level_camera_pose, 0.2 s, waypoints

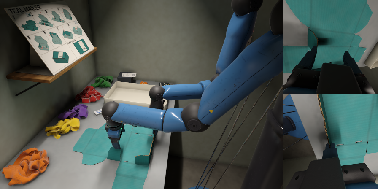R 76 671 821, 0 100 0, -98 0 20, 3. L -100 639 729, 6 93 37, 17 -37 91, 80. Base. Camera 1548, 0 48 87, 100 -1 0
R519668455500600500402500520003 L475660432506593537517463591080 B500500500

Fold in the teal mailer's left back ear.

R519668455501600500402501520000 L477655423507593537517463591080
